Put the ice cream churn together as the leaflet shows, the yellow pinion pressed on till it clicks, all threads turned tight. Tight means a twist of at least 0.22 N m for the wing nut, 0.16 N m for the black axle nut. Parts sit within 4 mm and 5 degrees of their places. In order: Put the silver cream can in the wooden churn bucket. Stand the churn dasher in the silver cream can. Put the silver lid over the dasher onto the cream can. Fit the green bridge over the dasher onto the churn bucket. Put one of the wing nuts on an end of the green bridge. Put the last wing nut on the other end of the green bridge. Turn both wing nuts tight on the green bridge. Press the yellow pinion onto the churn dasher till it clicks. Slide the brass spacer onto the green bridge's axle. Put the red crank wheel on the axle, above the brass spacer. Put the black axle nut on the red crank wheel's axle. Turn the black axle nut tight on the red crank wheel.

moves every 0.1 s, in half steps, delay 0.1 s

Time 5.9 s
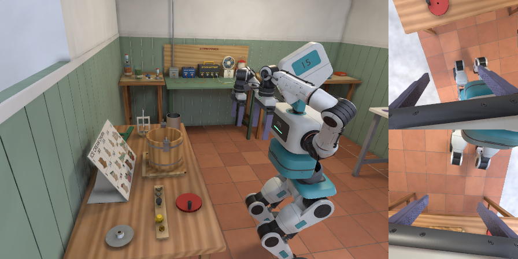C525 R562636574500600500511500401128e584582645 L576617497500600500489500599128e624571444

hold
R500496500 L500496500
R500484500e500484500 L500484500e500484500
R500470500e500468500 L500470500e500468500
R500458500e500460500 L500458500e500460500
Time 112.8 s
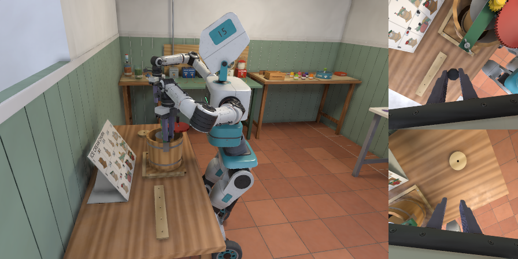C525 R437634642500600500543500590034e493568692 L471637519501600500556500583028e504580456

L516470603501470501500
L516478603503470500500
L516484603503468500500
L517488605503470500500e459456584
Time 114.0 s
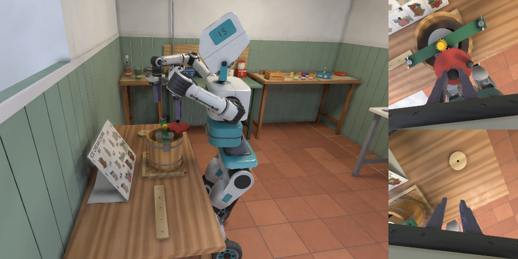C525 R437634642500600500543500590034e493568692 L479632567500600500513500599028e485564492

L500516500500502497500
L500534500
L500538500
L500532500500506500500
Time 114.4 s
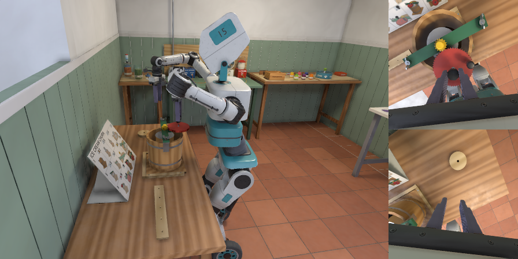C525 R437634642500600500543500590034e493568692 L479637567502600500514500599028e483566492

L500518500500542500500
L501506499501582501500e490522496
L501502499503600500500
L501502499501602499500
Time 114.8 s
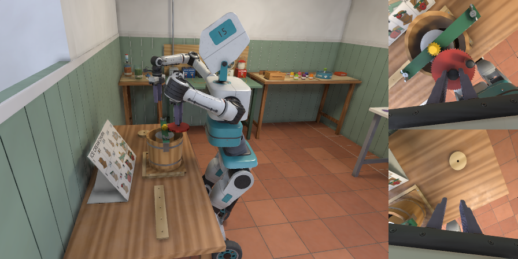C525 R437634642500600500543500590034e493568692 L479640567501600500544500590028e481569492

L500502497501602499500
L500502497503604497500e490530496
L500502497503604497500
L500502497503602497500
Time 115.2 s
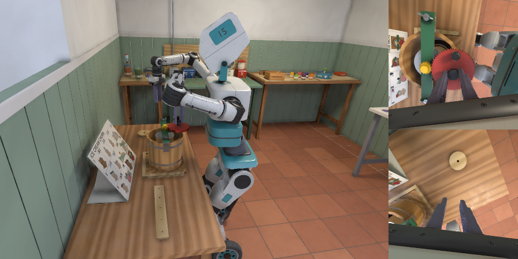C525 R437634643500600500543500590034e493568692 L479640567501600500594499533028e478576492

L500502497501602499500e490528499
L500502497501604499500
L499502499501604499500
L499502499501604499500e493524504
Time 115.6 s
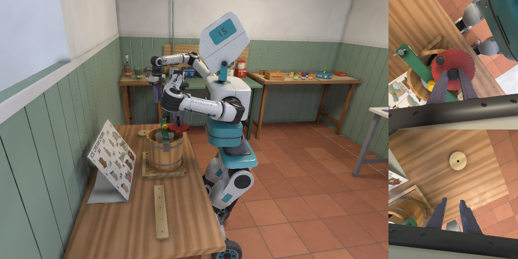C525 R437634642500600500543500590034e493568692 L479640567501600500586499449028e476583492

L499502499501602499500
L499502499501602499500
L499502499503604500500e500504497
L499502499503604500500e503492497
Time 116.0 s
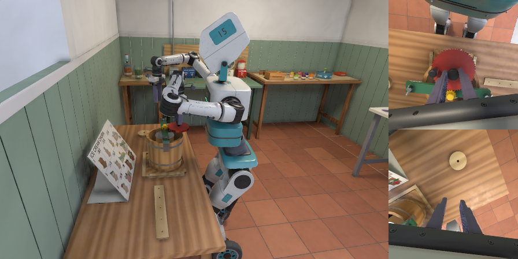C525 R437634642500600500543500590034e493568692 L479640567502600500526499403028e475587493

L499502499501602501500
L499502499503602500500e497516497
L500502500503604500500e501500493
L500502500504604499500e501502493
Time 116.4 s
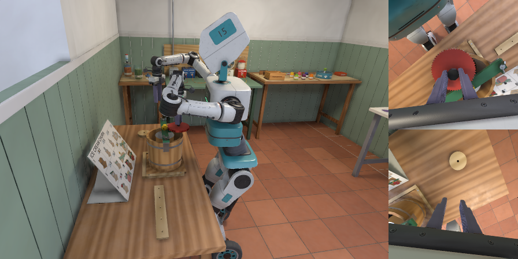C525 R437634642500600500543500590034e493568692 L479640567502600499460500409028e474587494

L500502500504604499500
L500502500504596499500e497520497
L500502500503558497500
L500502500503520497500
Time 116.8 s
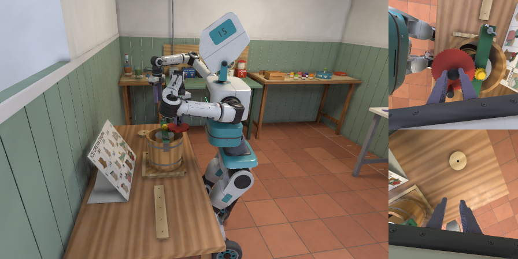C525 R437634642500600500543500590034e493568692 L479640567501600499406500467028e474589494

hold
hold
L500502500500494497510
L500502500500482497508
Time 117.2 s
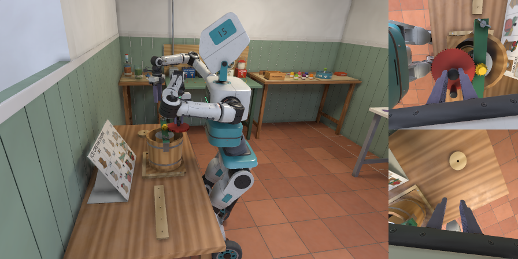C525 R437634642500600500543500590034e493568692 L479640567501600500405501470028e474589494

L500502500500448497500
L499502499500412497500
L500500500500398500500e507478493
L500500500500396500500
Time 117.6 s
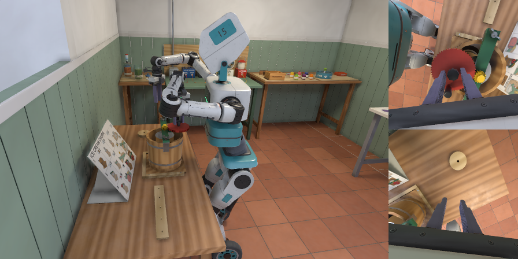C525 R437634642500600500543500590034e493568692 L479640567502600500422501437036e475588493

L500500500499396499500
L500500500499396499500e508472497
L500500500497396500500
L501498499497396500500
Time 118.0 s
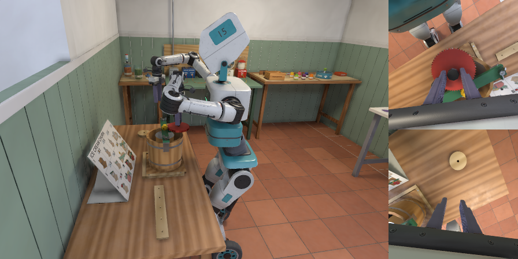C525 R437634642500600500543500590034e493568692 L479640567502600500501500400036e477581492

L500498500497396500500e510472496
L500500500497396500500
L500500500499394499500
L500500500500394500500e513470496
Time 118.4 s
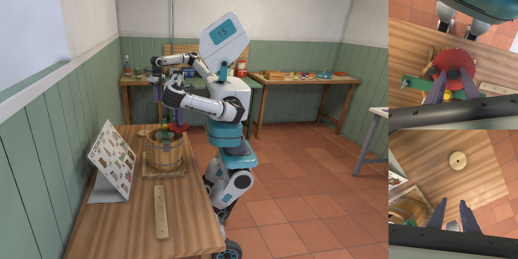C525 R437634642500600500543500590034e493568692 L479640567502600500572498430036e479575491

L499500499499396501500
L501500499497396500500
L500500500499396499500e514470503
L500500500499396499500
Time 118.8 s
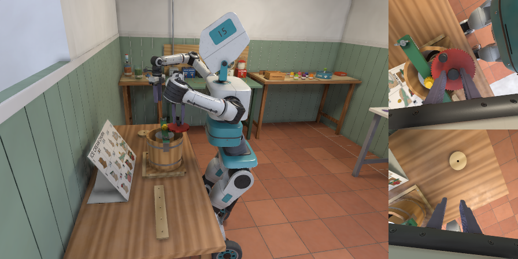C525 R437634642500600500543500590034e493568692 L479640566501600500600499493036e481570491

L500500500497396500500
L501500501497396500500e518466507
L501498501500396500500
L500498500500396500500e520466506
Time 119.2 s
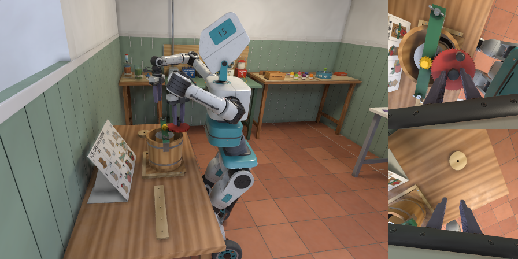C525 R437634642500600500543500590034e493568692 L479641566502600500575499567036e484563493

L500500500499396499500
L500500500499396499500e523464514
L500500500497396500500
L500500500497396500500
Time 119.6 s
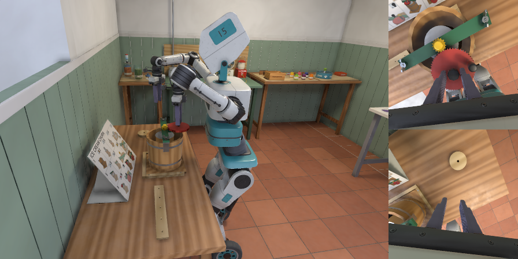C525 R437634642500600500543500590034e493568692 L479640566502600500494500600036e490553495

L501500501500396500500e527466515
L500500500500396500500
L500500500497396500500
L499500501497404500500e530464524
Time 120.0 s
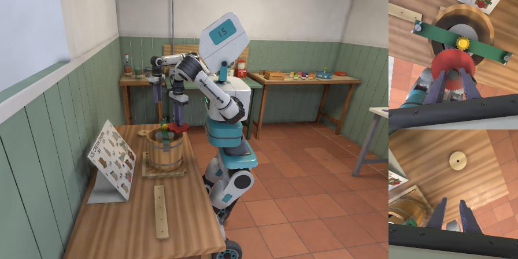C525 R437634642500600500543500590034e493568692 L479640567502600500425501566036e496546499

L499500501500440500500
hold
L501500499500498500500
hold
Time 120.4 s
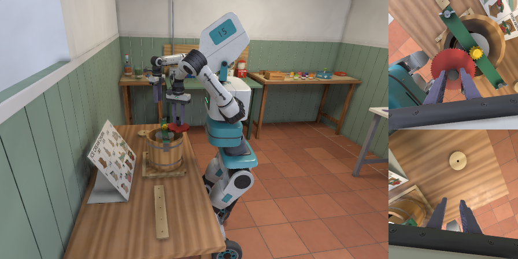C525 R437634642500600500543500590034e493568692 L479640567502600500406502534036e499543501

L500498500500502500464
L500500500500506500500
L500500500500518500500
L500500500501554501500
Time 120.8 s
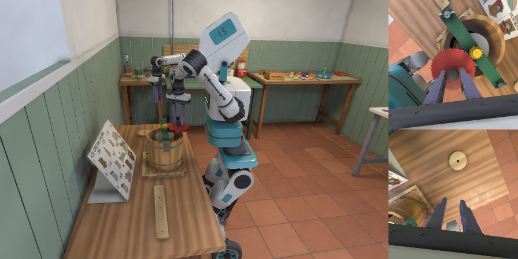C525 R437634642500600500543500590034e493568692 L479640567502600500407502538034e498544501

L500500500503590500500e473530479
L500500500503606500500
L500500500503608500500
L500500500503610500500e474538480
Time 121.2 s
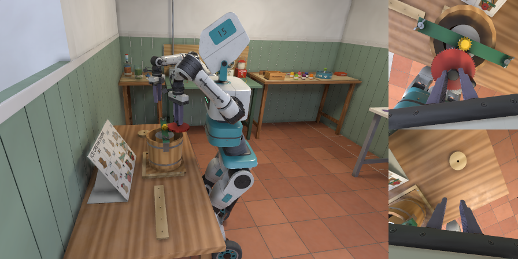C525 R437634642500600500543500590034e493568692 L479640567502600499451501587029e491552496

L501500499504610501500
L501500499504608499500
L501500499504608499500e477538483
L501500499504610499500
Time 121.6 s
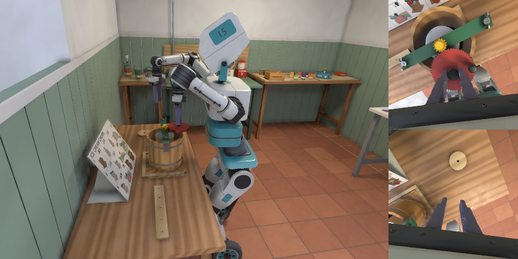C525 R437634643500600500543500590034e494568692 L479640567501600499531501595029e486559494

L501500499504610499500e482536485
L501500499506608497500
L501500499504608496500e484538487
L500500497503610497500
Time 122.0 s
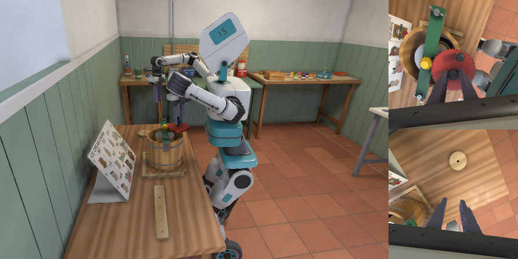C525 R437634642500600500543500590034e493568692 L479640567500600499587500550029e483565492

L500500497503610497500e486534494
L500500497501608496500
L500500497500608497500
L500500497501610499500e489528500
